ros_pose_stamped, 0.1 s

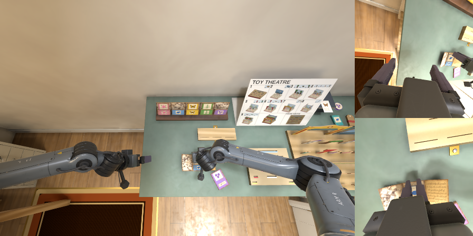R 335 -118 28, 25 1 -97, 4 -100 0, 16. L 299 181 137, 17 -30 -94, 0 -95 31, 94. Base. Head 0 69. Camera 216 0 890, 36 0 -93, 0 -100 0
right_pose: {position: {x: 0.3350, y: -0.1179, z: 0.0281}, orientation: {x: -0.992, y: -0.022, z: -0.126, w: 0.003}}
right_gripper: {position: 0.0158}
left_pose: {position: {x: 0.2988, y: 0.1808, z: 0.1371}, orientation: {x: 0.984, y: 0.013, z: 0.086, w: 0.155}}
left_gripper: {position: 0.0940}
base: {forward: 0.0000, left: 0.0000, turn_left: 0.000}
head: {pan: -0.002, tilt: 1.200}

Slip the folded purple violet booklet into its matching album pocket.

right_pose: {position: {x: 0.3134, y: -0.1394, z: 0.0476}, orientation: {x: -0.993, y: -0.068, z: -0.097, w: 0.003}}
right_gripper: {position: 0.0558}
left_pose: {position: {x: 0.2987, y: 0.1803, z: 0.1370}, orientation: {x: 0.984, y: 0.013, z: 0.086, w: 0.155}}
base: {forward: 0.0000, left: 0.0001, turn_left: 0.000}
